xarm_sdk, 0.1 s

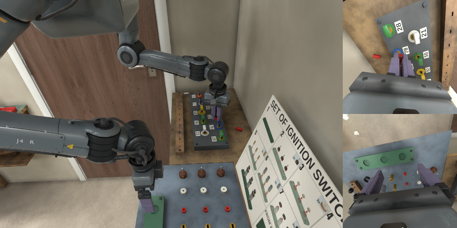R 90 -236 108, 0 0 -100, 0 100 0, 94. L 335 146 67, 0 0 -100, -87 48 0, 11. Base. Camera 211 -603 652, -8 80 -59, 99 2 -10
right.set_servo_cartesian([89.7, -236.3, 107.9, 180.0, 0.0, 180.0])
right.set_gripper_position(850)
left.set_servo_cartesian([335.1, 146.4, 66.9, 180.0, -0.1, -119.0])
left.set_gripper_position(100)
base.move(0.0, 0.0, 0.0)

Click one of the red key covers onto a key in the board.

right.set_servo_cartesian([90.0, -236.5, 108.1, 180.0, 0.0, 180.0])
left.set_servo_cartesian([341.0, 189.1, 66.9, 180.0, -0.1, -104.5])
left.set_gripper_position(0)
base.move(-0.2, 0.0, 0.0)
